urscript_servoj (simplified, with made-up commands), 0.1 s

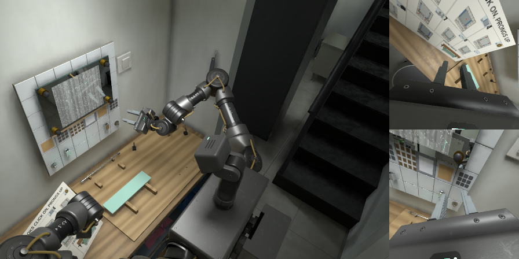R joints 119 38 -119 126 -42 -63 -57, 644 -212 396, 97 10 -21, 19 -85 50, 34. L joints 129 39 -125 139 -58 -12 -132, 467 239 267, 41 -11 -91, 61 -70 36, 30. Torso joints 763. Base. Camera -57 506 1315, 31 -64 -70, -84 -54 12
right: servoj([2.0688, 0.6719, -2.0769, 2.1932, -0.7417, -1.1004, -0.9929])
right: rq_move(175)
left: servoj([2.2497, 0.6757, -2.1874, 2.4201, -1.0037, -0.2015, -2.3113])
left: rq_move(186)
set_torso([0.763])
set_base([0.000, 0.000, 0.0000])

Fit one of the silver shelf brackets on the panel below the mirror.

right: servoj([1.9752, 0.8333, -2.0950, 2.1950, -0.4830, -1.0753, -1.2465])
right: rq_move(164)
left: servoj([2.2494, 0.6766, -2.1878, 2.4197, -1.0038, -0.2016, -2.3124])
set_base([0.000, 0.000, 0.0002])
